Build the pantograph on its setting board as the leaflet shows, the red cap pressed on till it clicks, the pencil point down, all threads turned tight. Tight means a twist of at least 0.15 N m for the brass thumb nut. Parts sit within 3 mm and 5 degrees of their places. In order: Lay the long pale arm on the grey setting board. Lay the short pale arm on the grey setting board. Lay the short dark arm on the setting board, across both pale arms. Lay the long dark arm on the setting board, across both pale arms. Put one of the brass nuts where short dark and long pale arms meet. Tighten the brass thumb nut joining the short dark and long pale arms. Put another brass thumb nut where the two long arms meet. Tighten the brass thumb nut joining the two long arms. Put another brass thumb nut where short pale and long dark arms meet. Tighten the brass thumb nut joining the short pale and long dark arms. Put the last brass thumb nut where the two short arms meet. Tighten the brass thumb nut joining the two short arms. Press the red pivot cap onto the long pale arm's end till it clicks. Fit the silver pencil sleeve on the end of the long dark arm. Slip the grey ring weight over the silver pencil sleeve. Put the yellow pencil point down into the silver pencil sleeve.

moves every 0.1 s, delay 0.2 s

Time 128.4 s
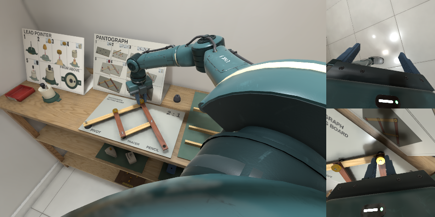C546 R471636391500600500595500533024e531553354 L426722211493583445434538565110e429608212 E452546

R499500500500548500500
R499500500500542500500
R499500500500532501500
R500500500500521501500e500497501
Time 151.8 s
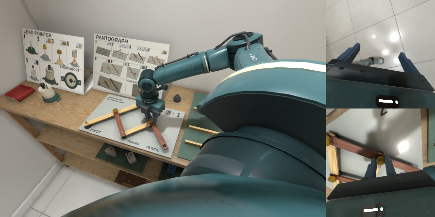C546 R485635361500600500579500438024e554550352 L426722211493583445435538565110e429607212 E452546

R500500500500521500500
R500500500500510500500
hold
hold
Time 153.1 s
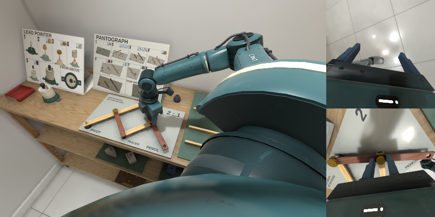C546 R485635361500600500563500422033e554550352 L426722211493583445435538565110e429608212 E452546

R500500500500451500500e499496501
R500501500499448500500
R499500500499446501500
R499500500500445501500
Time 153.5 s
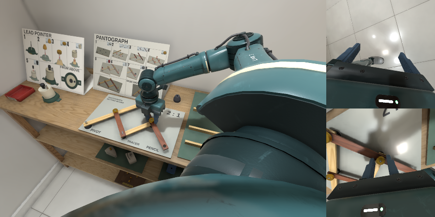C546 R485635361501600501597500474033e553549352 L426722211493583445435538565110e429608212 E452546

R500500500500445500500
R500500500500446500500e499496501
R500500500500445500500
R500500500500445500500
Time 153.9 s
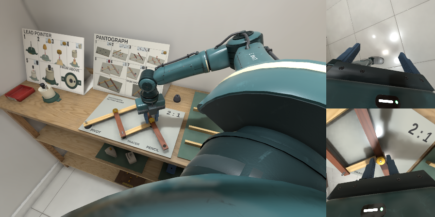C546 R485635361500600500587500549033e553549352 L426722211493583445435538565110e429608212 E452546

R500500500500446500500
R500500500500446500500
R500500500500445500500e499496501
R500500500500445500500
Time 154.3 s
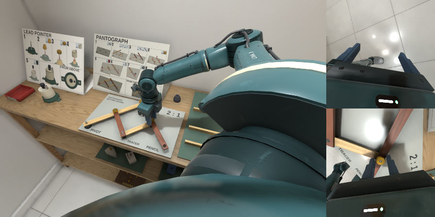C546 R485635361500600500527500596033e553548352 L426722211493583445435538565110e429607212 E452546

R499500500500445500500
R500500499499446500500
R500500499499445500500
R501500500500446501500e498495501
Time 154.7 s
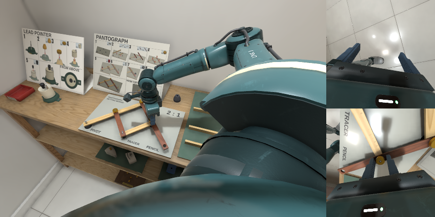C546 R485635361500600500460500592033e553547352 L426722211493583445435538565110e429607211 E452546

R500500500500445501500
R500500500500446501500
R500500500500445500500
R501500501500446500500
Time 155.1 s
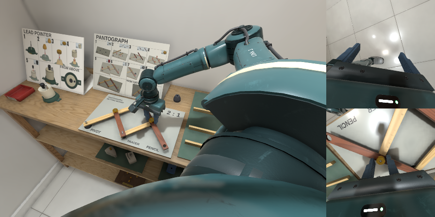C546 R485635361500600500404500527033e552546353 L426722211493583445435538565110e429607212 E452546

R500500500500445500500
R501500500500446500500e498496501
R500500500500451501500
R500500500500456501500
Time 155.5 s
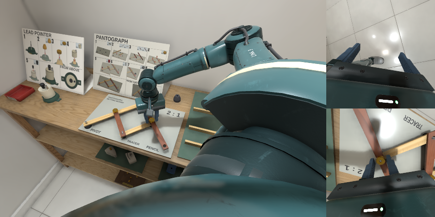C546 R485635361500600500412500452033e552546353 L426722211493583445435538565110e429607212 E452546

R500500500500465500500
R500500500500474500500
R500500500500486500500
R500500500500495500500
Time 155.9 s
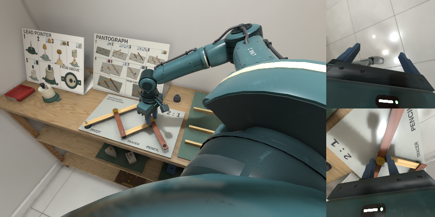C546 R485635361500600500453500412033e552545353 L426722211493583445435538565110e429607211 E452546

hold
R500500500500500500467
hold
hold
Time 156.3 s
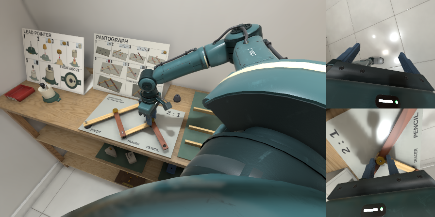C546 R485635361500600500460500408033e552545353 L426722211493583445435538565110e429607212 E452546

hold
R500500500500502500500
R500500500500511500500
R500500500500522500500
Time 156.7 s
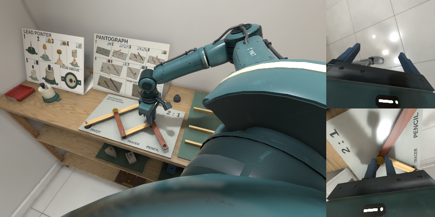C546 R485635361500600500460500408024e552545353 L426722211493583445435538565110e429607212 E452546

R500500500500534500500
R500500500500543500500
R500500500500549500500e500499500
R500500500500553500500
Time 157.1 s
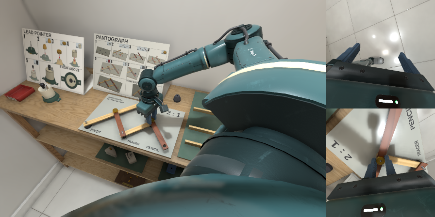C546 R485635361500600500430500429024e552546353 L426722211493583445435538565110e429607211 E452546

R500500500500553499500
R500500500500555499500
R500500500500554499500
R500500500500554499500e500501500
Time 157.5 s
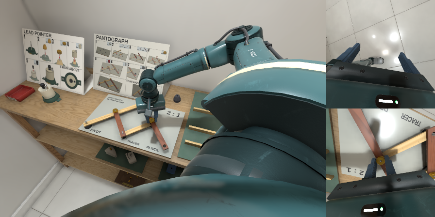C546 R485635361500600500400500496024e552547353 L426722211493583445434538565110e429608212 E452546

R500500500500554499500
R500500500501555499500
R500500500501554499500e500500500
R500500500500554500500
